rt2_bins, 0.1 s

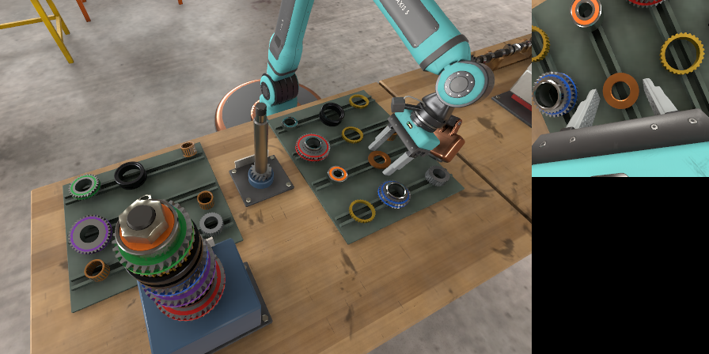R 701 3 17, -5 -45 -89, -99 12 0, 70. Camera 1014 -424 559, -54 21 -82, 34 94 1

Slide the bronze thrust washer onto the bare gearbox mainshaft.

0 128 128 128 128 128 128 185
